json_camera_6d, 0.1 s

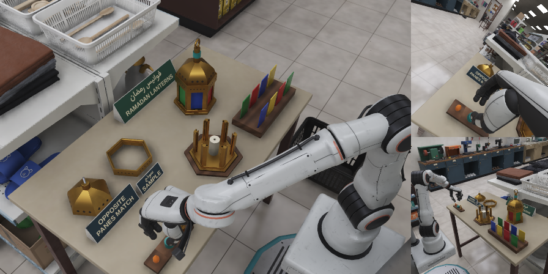R -117 266 1035, -5 65 76, -84 -44 32, 27, tips 21 41 176, 34 89 178, 9 90 177, -14 58 93, -30 55 84. Base. Camera 1059, 5 -66 -75
{"arm": {"position": [-0.117, 0.266, 1.035], "rotation": [-0.540, 0.621, -0.568, -0.840, -0.437, 0.321], "gripper": 0.027, "thumb": [0.021, 0.041, 0.176], "index": [0.034, 0.089, 0.178], "middle": [0.009, 0.090, 0.177], "ring": [-0.014, 0.058, 0.093], "little": [-0.030, 0.055, 0.084]}, "base": [0.000, 0.000, 0.000]}

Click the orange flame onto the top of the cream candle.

{"arm": {"position": [-0.131, 0.302, 1.026], "rotation": [-0.546, 0.608, -0.576, -0.836, -0.438, 0.330], "gripper": 0.020, "thumb": [0.022, 0.049, 0.175], "index": [0.033, 0.086, 0.177], "middle": [0.009, 0.087, 0.176], "ring": [-0.014, 0.058, 0.092], "little": [-0.030, 0.055, 0.083]}, "base": [0.000, 0.000, 0.000]}
